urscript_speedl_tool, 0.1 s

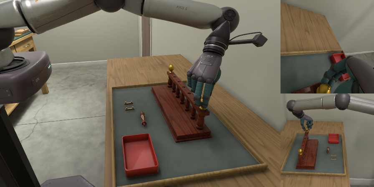R 185 274 448, 0 100 -1, -61 0 -79, 18, tips 15 31 124, 23 63 125, 6 64 124, -10 43 56, -22 42 51. Base. Camera 1265, -1 48 88, 100 2 0

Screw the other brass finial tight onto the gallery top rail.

speedl(in_tool([0.000, 0.000, 0.000, 0.01, -0.02, -0.12]), a=5)
rq_move(246)
set_thumb([-0.018, -0.096, 0.035])
set_index([0.009, 0.049, 0.014])
set_middle([0.002, 0.039, 0.015])
set_ring([0.000, 0.000, 0.000])
set_little([0.000, 0.000, 0.000])
set_base([0.000, 0.000, 0.00])
